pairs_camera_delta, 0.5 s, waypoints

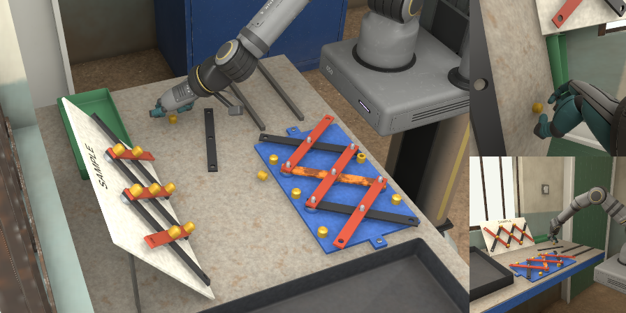R -134 -90 1326, -23 27 94, -92 24 -29, 14, tips 14 21 89, 14 58 90, 5 36 60. Base. Camera 830, 2 -75 -66

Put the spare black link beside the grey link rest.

position x=+3 y=-4 z=-9 rotation rx=-31.7 ry=+8.4 rz=-10.3 grip=+6 thumb thumb_x=+0 thumb_y=-4 thumb_z=+1 index index_x=-1 index_y=+4 index_z=+1 middle middle_x=+0 middle_y=+0 middle_z=+2 | base forward=+0 left=+0 turn_left=+0.0
